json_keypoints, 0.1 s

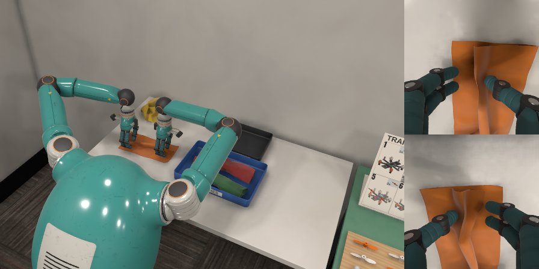R 467 36 30, 0 1 -100, -100 -4 0, 37, tips 0 -28 145, 12 26 147, -12 26 146. L 441 192 33, 0 -2 -100, 100 6 0, 35, tips 0 27 146, 12 -25 147, -12 -25 147. Base. Camera -632 -590 1163, 71 29 -64, 42 -91 5
{"right": {"points": [466.7, 34.9, 150.4, 495.0, 37.2, 30.4, 438.2, 35.0, 30.4], "thumb": [0.0, -27.5, 145.3], "index": [11.5, 26.5, 146.5], "middle": [-11.5, 26.4, 146.2]}, "left": {"points": [441.1, 193.8, 152.7, 468.3, 193.2, 32.6, 413.5, 190.1, 32.8], "thumb": [0.0, 26.6, 145.7], "index": [11.5, -25.4, 146.8], "middle": [-11.5, -25.3, 146.9]}, "base": [0.0, 0.0, 0.000]}

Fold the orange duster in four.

{"right": {"points": [463.9, 35.1, 150.4, 495.6, 37.5, 30.3, 432.0, 35.0, 30.4], "thumb": [0.0, -31.5, 145.3], "index": [11.5, 29.5, 146.5], "middle": [-11.5, 30.4, 146.2]}, "left": {"points": [438.4, 193.9, 152.7, 469.6, 193.6, 32.6, 406.6, 190.0, 32.8], "thumb": [0.0, 31.6, 145.6], "index": [11.5, -30.4, 146.8], "middle": [-11.5, -30.3, 146.9]}, "base": [0.0, 0.1, 0.000]}
